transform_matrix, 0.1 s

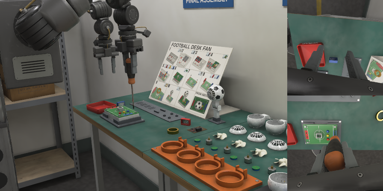R 411 -34 211, 1 0 -100, 37 -93 1, 29. L 412 310 152, 0 0 -100, 100 0 0, 48. Base. Camera -32 -1339 469, 34 91 -25, 93 -37 -6
right matrix: 0.927 0.374 0.013 0.411 0.374 -0.927 -0.001 -0.034 0.012 0.005 -1.000 0.211; gripper: 0.029
left matrix: -0.003 1.000 0.001 0.412 1.000 0.003 -0.001 0.310 -0.001 0.001 -1.000 0.152; gripper: 0.048
base: 0.000 0.000 0.000

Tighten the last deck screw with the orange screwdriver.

right matrix: 0.602 0.798 0.011 0.398 0.798 -0.602 0.006 -0.035 0.011 0.005 -1.000 0.214; gripper: 0.021
left matrix: -0.003 1.000 0.001 0.411 1.000 0.003 -0.001 0.310 -0.001 0.001 -1.000 0.152
